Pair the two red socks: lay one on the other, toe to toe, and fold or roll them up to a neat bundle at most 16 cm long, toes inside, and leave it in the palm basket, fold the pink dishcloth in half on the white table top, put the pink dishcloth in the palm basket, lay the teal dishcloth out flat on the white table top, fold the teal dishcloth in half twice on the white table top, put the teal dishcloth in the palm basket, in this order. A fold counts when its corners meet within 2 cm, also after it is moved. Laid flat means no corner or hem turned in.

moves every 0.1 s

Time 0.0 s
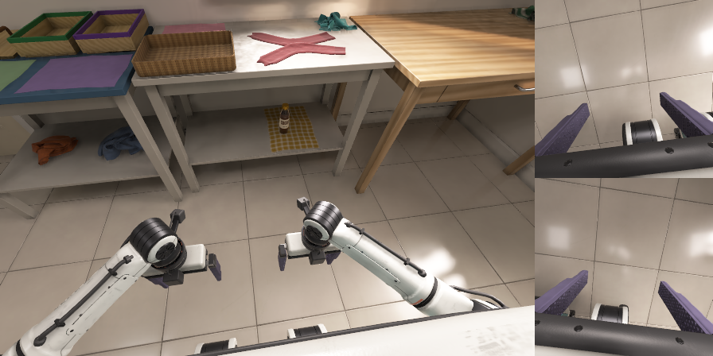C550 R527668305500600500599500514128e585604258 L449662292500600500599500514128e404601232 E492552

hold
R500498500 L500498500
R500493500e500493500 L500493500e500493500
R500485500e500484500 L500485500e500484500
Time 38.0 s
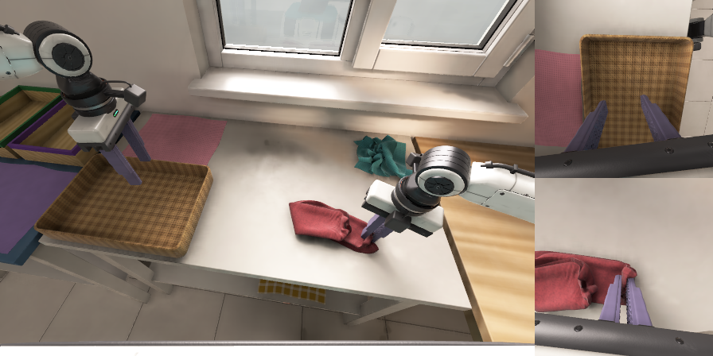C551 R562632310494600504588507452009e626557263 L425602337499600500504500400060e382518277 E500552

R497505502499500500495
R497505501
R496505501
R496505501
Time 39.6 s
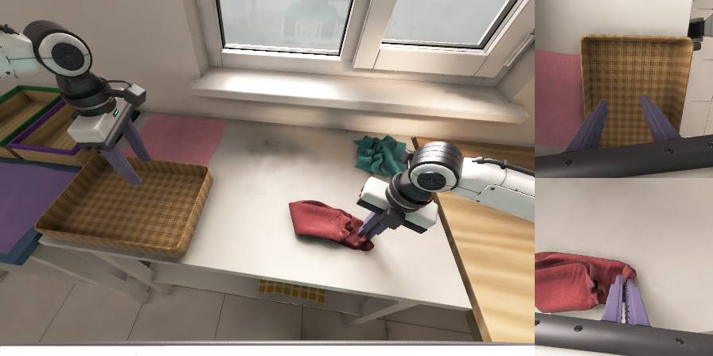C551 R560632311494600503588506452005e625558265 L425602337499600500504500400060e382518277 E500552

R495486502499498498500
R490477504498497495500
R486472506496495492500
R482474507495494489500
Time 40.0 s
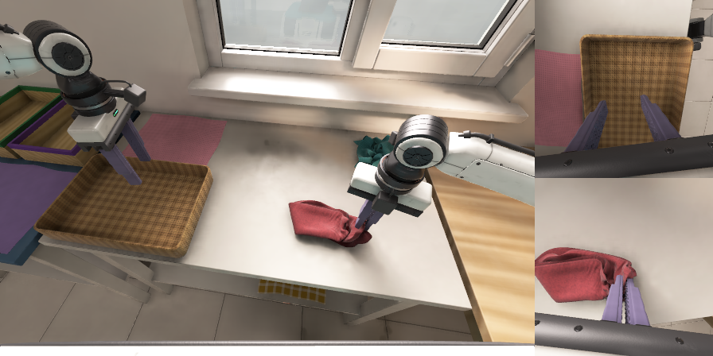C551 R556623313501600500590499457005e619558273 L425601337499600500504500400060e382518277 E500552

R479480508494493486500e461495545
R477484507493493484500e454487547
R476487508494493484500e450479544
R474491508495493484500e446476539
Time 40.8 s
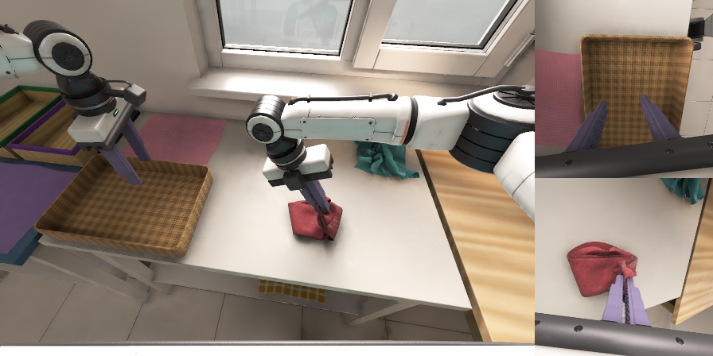C551 R531617320552584487582447481006e570544305 L425602337499600500504500400060e382518277 E500552

R465516509498494486511e423492501
R470516508499496490500e433499495
R477513506499497494512e453502491
R486508503500498497500
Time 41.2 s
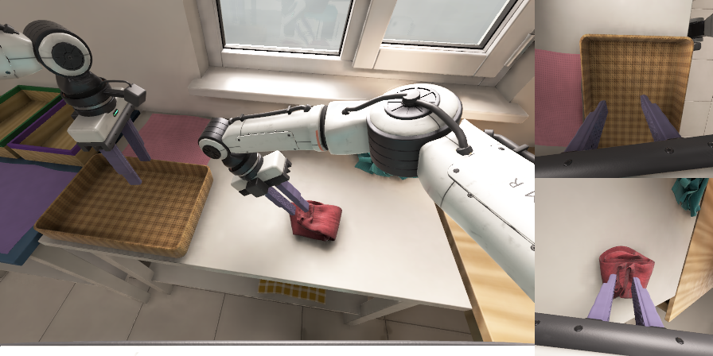C551 R519622323565575488574434487028e541543303 L425602337499600500504500400060e382518277 E500552

R492502501501499500500
R493494502501499504500
R491486503501499507500 L502500500500500500518
R494480502501498510500 L507500499500501500500
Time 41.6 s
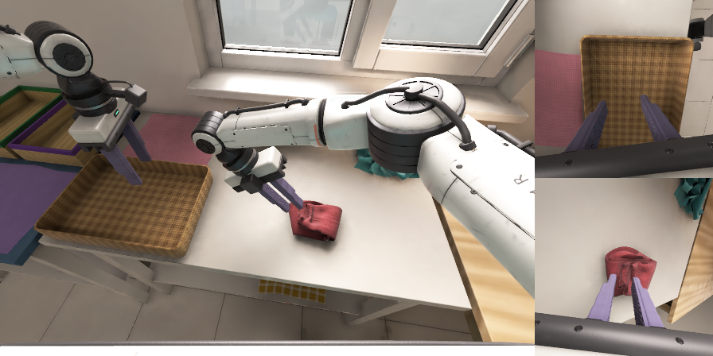C551 R516620323561579490578438488028e540541303 L425602337499600500504500400060e382518277 E500552

R501477502501495513500 L513501498500503500533
R513481501500491514500 L521501497500504500500
R523486499499489514500 L526501496500505500534
R529489499498488513500e560481498 L529502496500506500500
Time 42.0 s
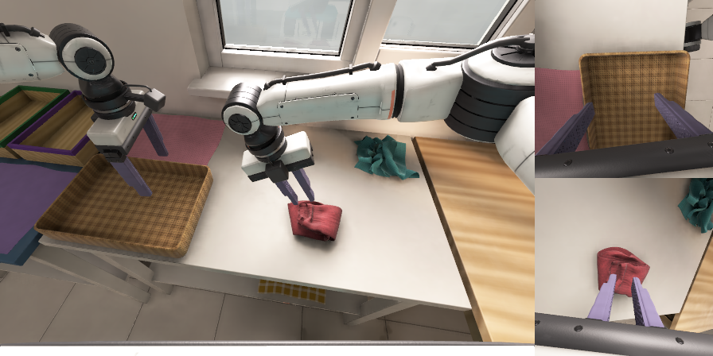C551 R523611324542591498591458500028e561531306 L435602335499600500496500400109e385518281 E500552

R530489498499487513500 L530502496500506499515
R530489497499487513500 L530502496500505499500
R530490498499487512500 L530501496500505500504e516497513
R531491499498487512500 L531502495500506500500e518495513
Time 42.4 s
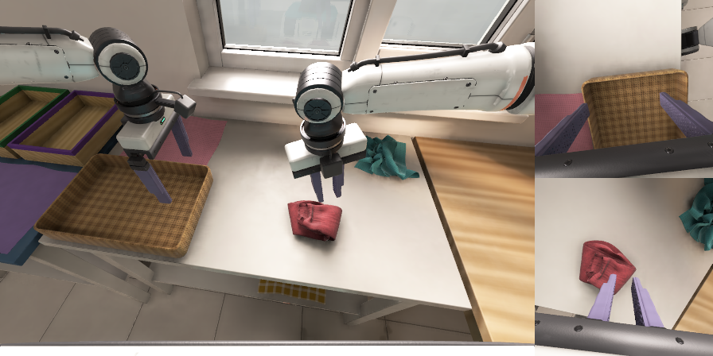C551 R536606323523597504595476520028e588526301 L448603334499600500488500401128e392517286 E500552

R531492499498486511506 L534503495500505499500e520497514
R531495499498486508500 L539504494500503499500e524499516
R532498499498486505510 L545506493500502500500e531500519
R532500499498485503500 L550507493e536502520
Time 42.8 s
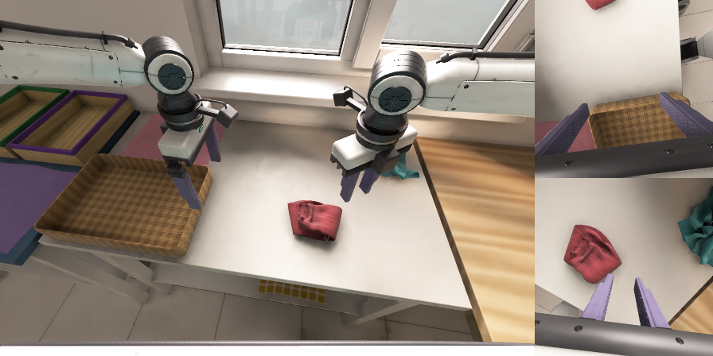C551 R550604323511599505591488541038e608526289 L467605331499600500483500401128e403516294 E500552

R532501500498485502504 L552508492e539503519
R532502500498485502500 L552508492e539503516
R532502500498484502504 L553508492e542505514
R532502500498484502500 L553508492e544507512
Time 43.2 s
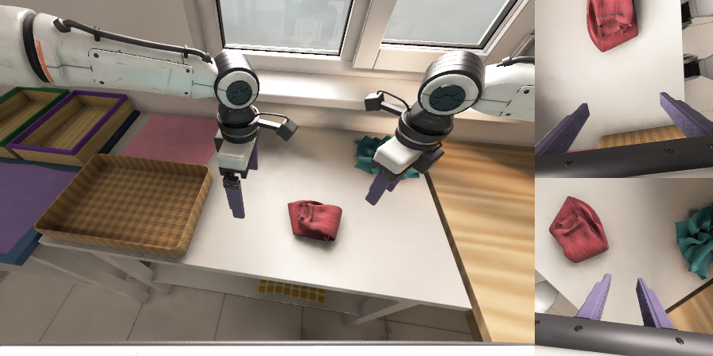C551 R562605323507600504580492559046e620527278 L487608328499600500483500401128e421518301 E500552

R532501500498485502506 L553508492e545507509
R532501500498485502500 L553508492e547508506
R531502500498484502500 L553508492e547511503
R531501500498485502500 L551508492e545510499
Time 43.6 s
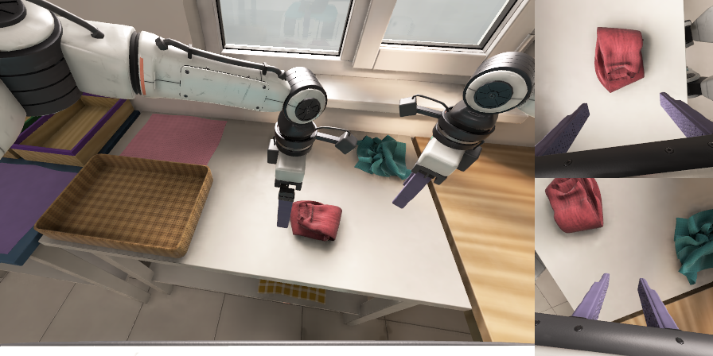C551 R578605323502600502562498578052e627529268 L514612324499600500483499401128e442522304 E500552

R529501500498486501500 L547507493
R522501500499489501500 L537506494
R515501500500492501500 L525503496
R507500500500496500500 L512502499
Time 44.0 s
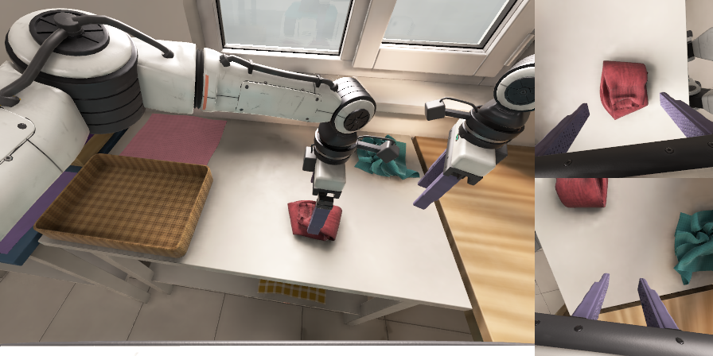C551 R587606323499600500550500587052e630530262 L528614321499600500483500401128e458526303 E500552

L504501500
hold
R500500500
hold
L501507500
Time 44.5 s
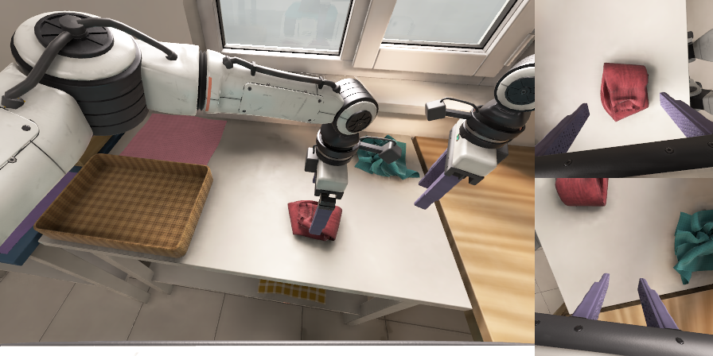C551 R587605323500600500550500587052e630530262 L528614322500600500483500401128e459526303 E500552

L502516499
L503528498
L502535498500500500484e507519499
L501532499e505516498
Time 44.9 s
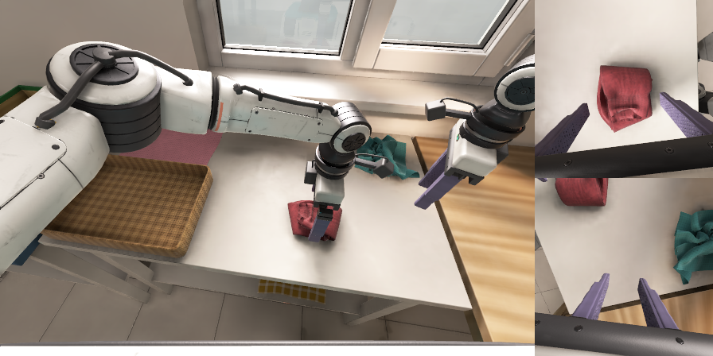C551 R587606323500600500550500587052e630530262 L529626321500600500483500401128e461533302 E500552

L500525500500500499463e504513499
L500515500
L501506500500500500471
L501502500
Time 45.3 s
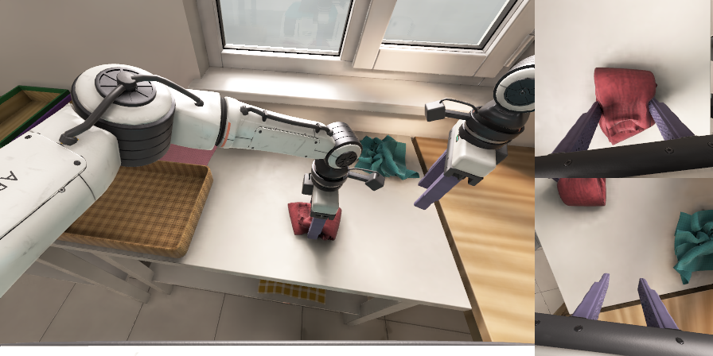C551 R587606323500600500550500587052e630530262 L530633321500600500483500401071e463537302 E500552

L502502499500500500490
L502502499500500500490
L502502499500500500490
L502502499500500500490
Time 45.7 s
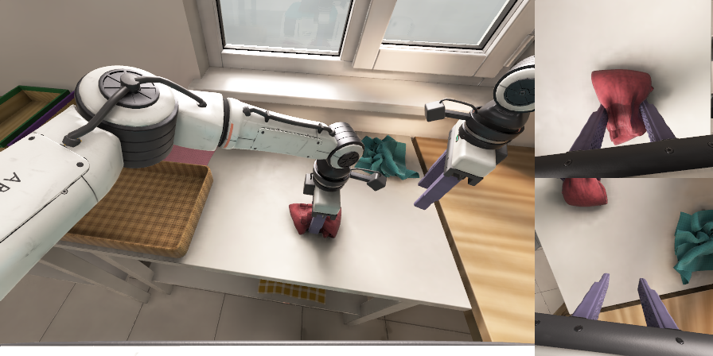C551 R587606323500600500550500587052e630530262 L530633321500600500483500401052e463537302 E500552

L502502499500500500490
L502502499500500500490
L501501499500500500490
L501501499500500500490
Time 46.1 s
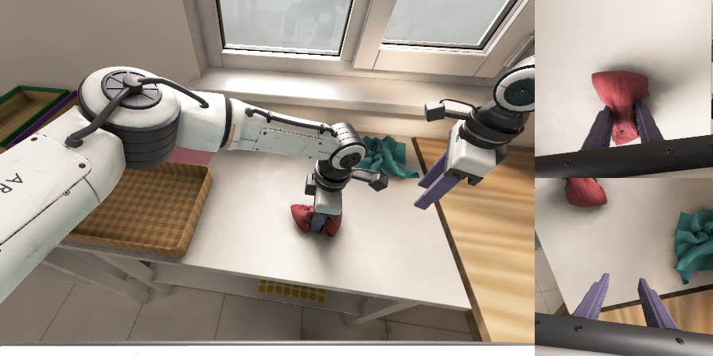C551 R587606323500600500550500587052e630530262 L531633321500600500483500401033e464537301 E500552

L501501499500500500494
L501500499
hold
hold
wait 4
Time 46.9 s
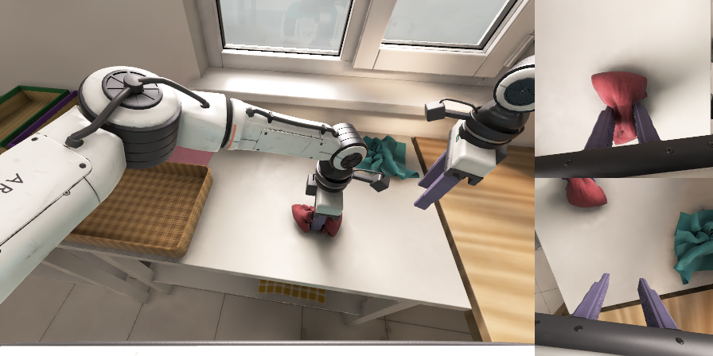C551 R587606323500600500550500587052e630530262 L531633321500600500483500401028e464537301 E500552

L498493500
L495483501
L490471504
L485463506
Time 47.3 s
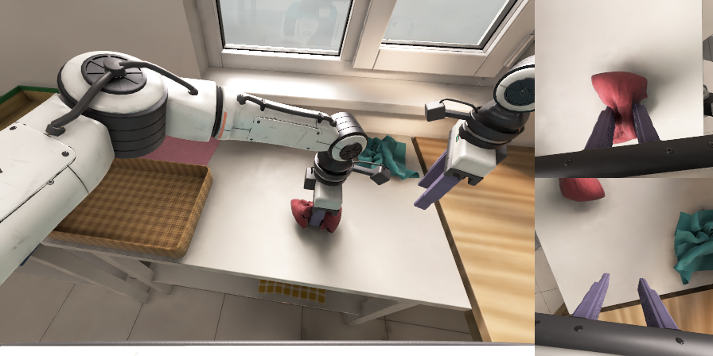C551 R587606323500600500550500587052e630530262 L529626321500600500483500401028e461533302 E500552

L475464508e475473505
L466470509
L457478511
L452484512
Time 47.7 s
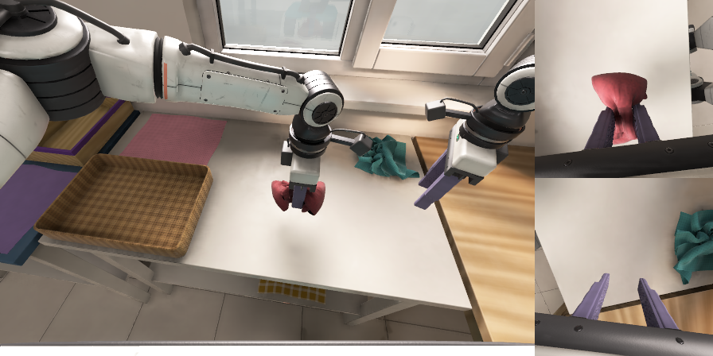C551 R587606323500600500550500587052e630530262 L515612325501600501483501401028e445522304 E500552

L449487512e456489499
L449488512e458489496
L449491513e458491493
L449495513499499501500
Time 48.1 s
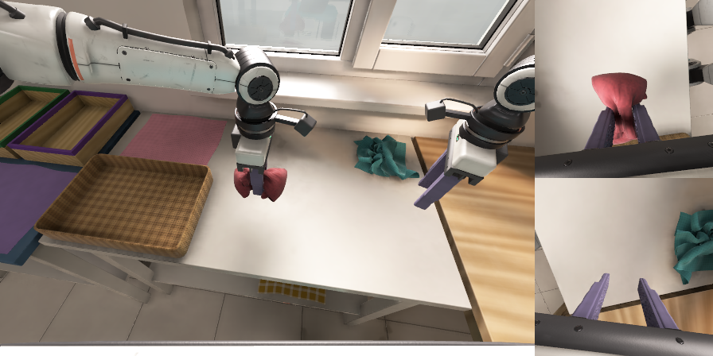C551 R587606323500600500550500587052e630530262 L492607331501600501483501401028e425518302 E500552

L448497513
L448499513
L448500513500499500500e464500486
L448501513500498500500e467499485
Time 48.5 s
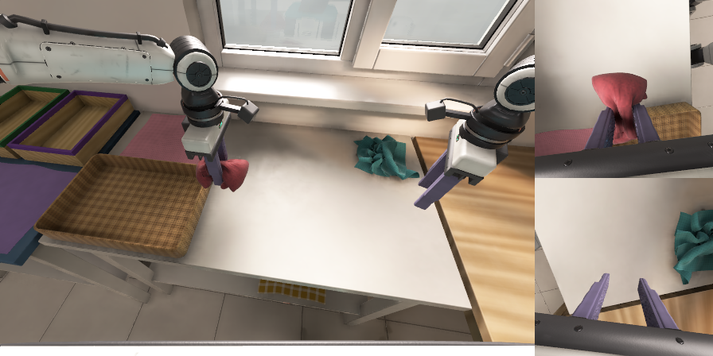C551 R587606323500600500550500587052e630530262 L469606336501600500485500401028e408518297 E500552

L448501514e470502485
L448503513500499501500e473504485
L452507512e478505487
L457510512
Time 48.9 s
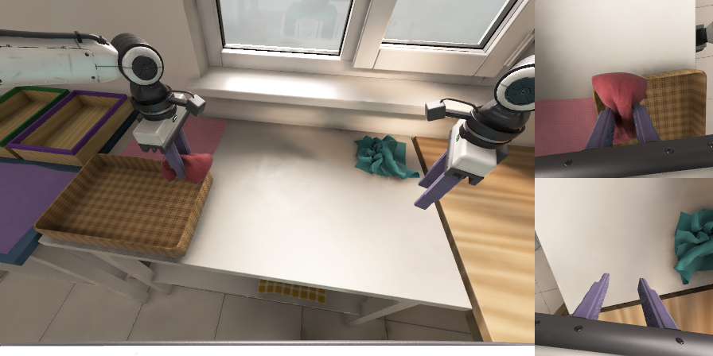C551 R587606323500600500550500587052e630530262 L447608342501600500486500401028e396520290 E500552

L467511508
L479508505
L491504503
L497501501
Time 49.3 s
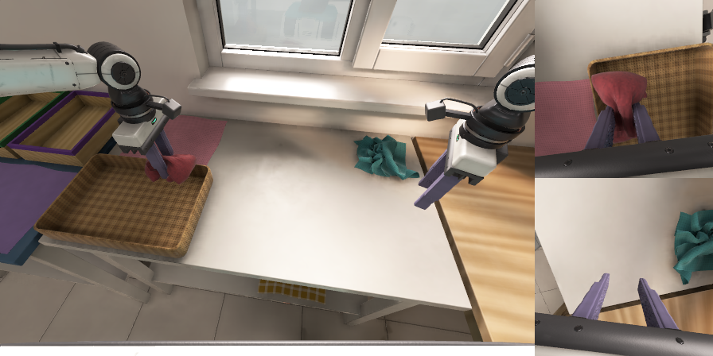C551 R587606323500600500550500587052e630530262 L437611344500600500486500401028e392523288 E500552

hold
hold
L501508501
L501518500
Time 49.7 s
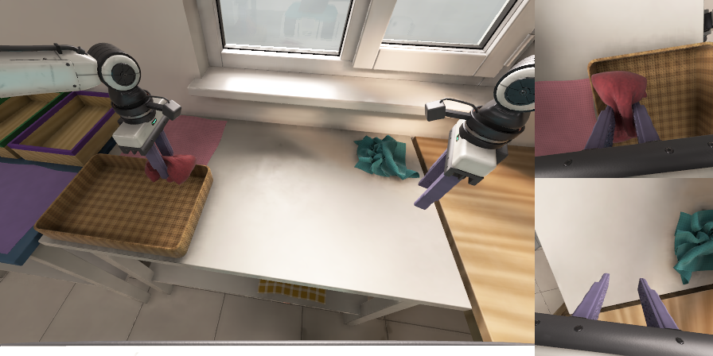C551 R587606323500600500550500587052e630530262 L436613344500600500486500401028e392523288 E500552

L500530500
L500537500500500500512e506514506
L500534500
L500525499500500500524
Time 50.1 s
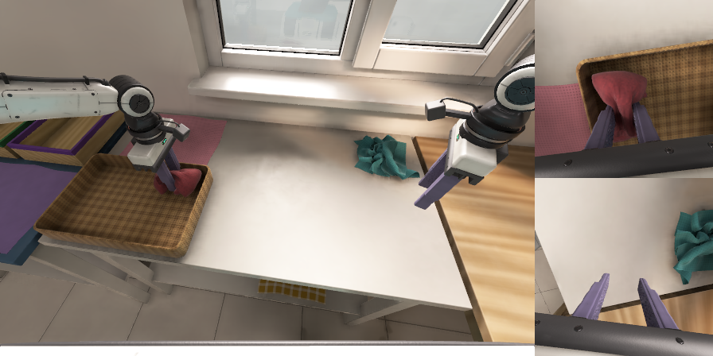C551 R587605323500600500550500587052e630530262 L437627344500600500486500401028e394529290 E500552

L499514498
L500505498500500500512
L500500498
L500495497
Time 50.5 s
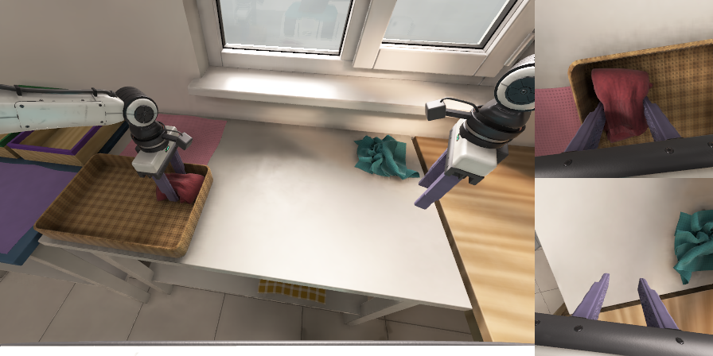C551 R587605323500600500550500587052e630530262 L437630343500600499486499401060e394531290 E500552

L499484498
L499474499
L500469499
L501469499
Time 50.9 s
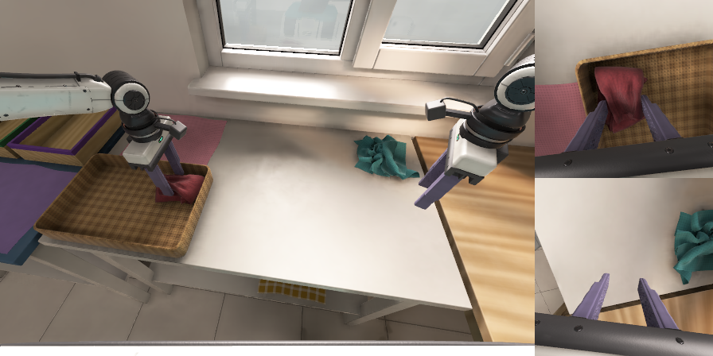C551 R587605323500600500550500587052e630530262 L436620343500600500486500401060e392527288 E500552

L500481499
L500494500500500500500e500494499
L500500500
hold
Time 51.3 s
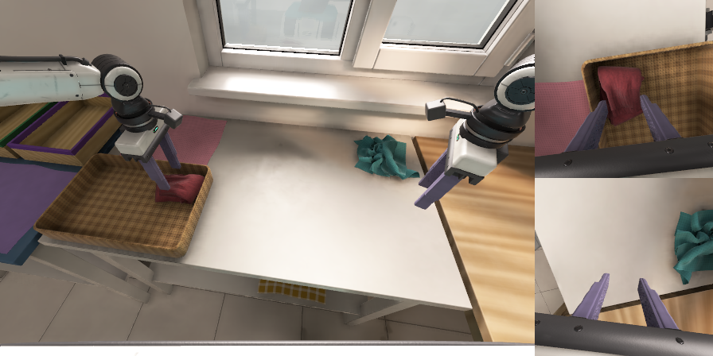C551 R587605323500600500550500587052e630530262 L436615343500600500486500401060e391524287 E500552

hold
hold
hold
L500500504500497499506
L501500510501494497513
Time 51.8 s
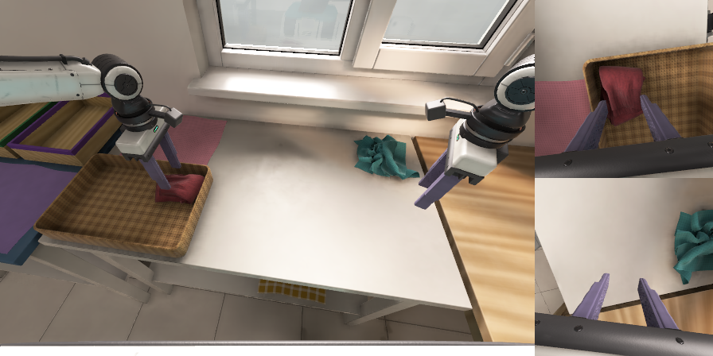C551 R587605323500600500550500587052e630530262 L436615344501600500489500401060e392524288 E500552

L502499518501490495500
L502498524502487494519
L503498527502485493500
L502499528502484493507
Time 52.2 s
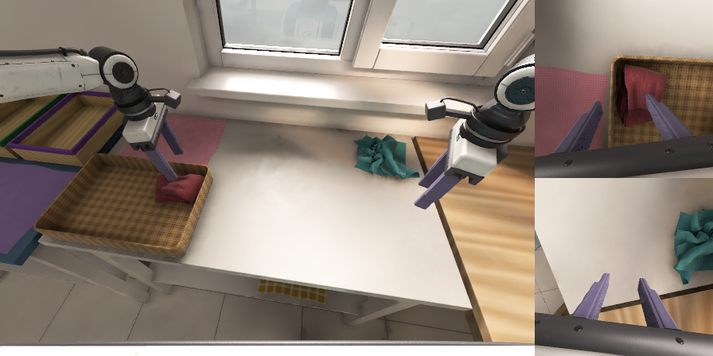C551 R587605323500600500550500587052e630530262 L437615354510599503510502401086e393527289 E500552

L503498529502483493500
L503499529502483493507e509504506
L503498529503484493500
L503498529503484493507
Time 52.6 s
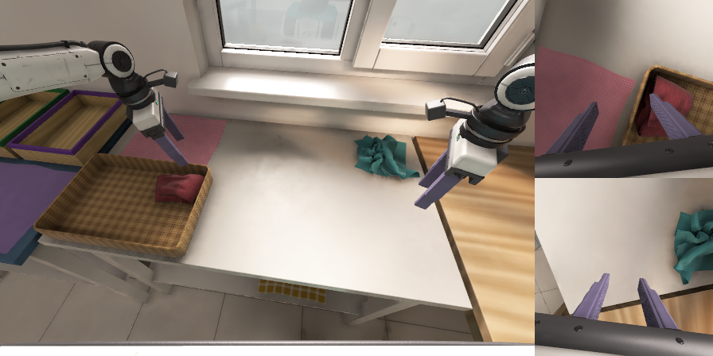C551 R587605323500600500550500587052e630530262 L439614367519598510535503406100e397529292 E500552

L502498529502483493500
L503499529502483492500
L502502526503484493500
L502505524504484493500
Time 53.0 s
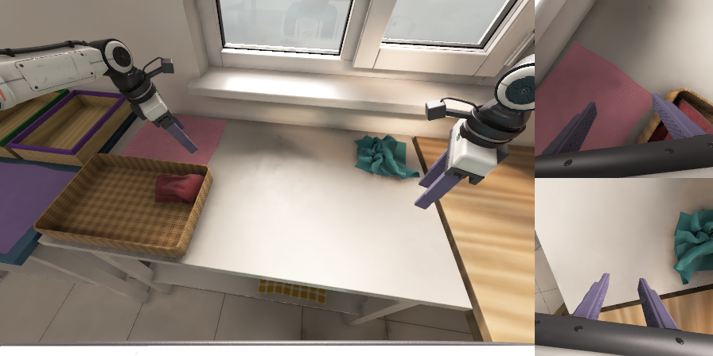C551 R587605323500600500550500587052e630530262 L439614379526595519558501418100e402534295 E500552

L502510519504484494500
L501515514504486495500e498506497
L500513509504490496500
L499509505503493497500
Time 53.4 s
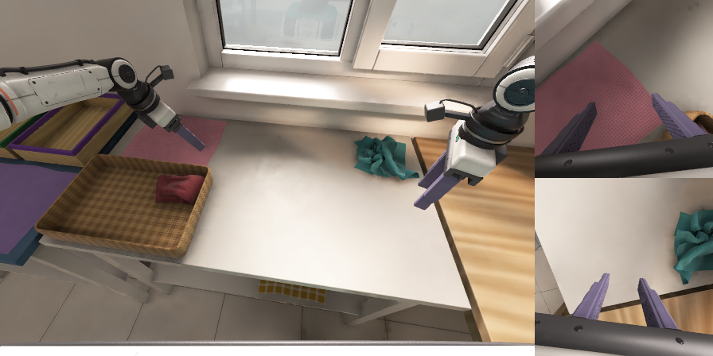C551 R587606323500600500550500587052e630530262 L440620385529591529572500431100e402538295 E500552

L500505502
hold
hold
hold
L499508499
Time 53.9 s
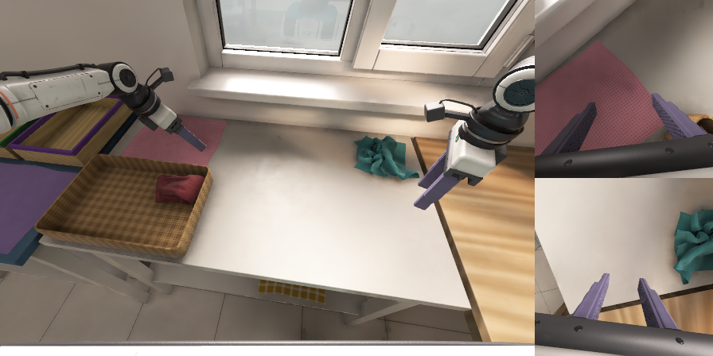C551 R587606323500600500550500587052e630530262 L440621385529591531573500432100e401538295 E500552

L499516498
L500522497
L501523498
L505518498
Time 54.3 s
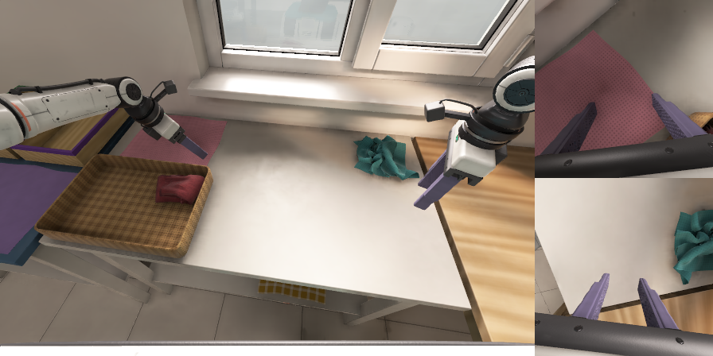C551 R587606323500600500550500587052e630530262 L440630384529591530573500432100e402543295 E500552

L511511498
L520505497e506496503
L530504495
L541504494
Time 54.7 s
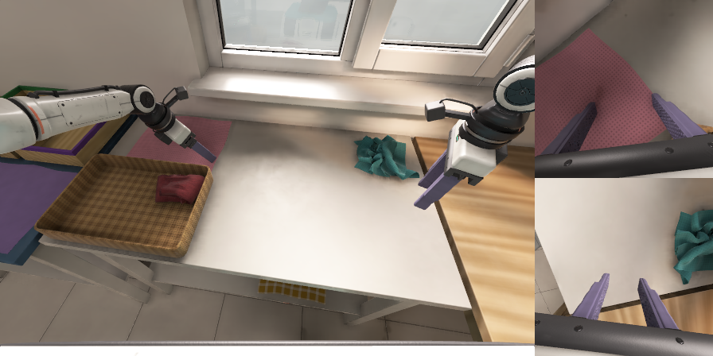C551 R587606323500600500550500587052e630530262 L448632383529591531573500432100e405543297 E500552

L548504492
L553504491
L555504491e528494511
L556504491e531494510
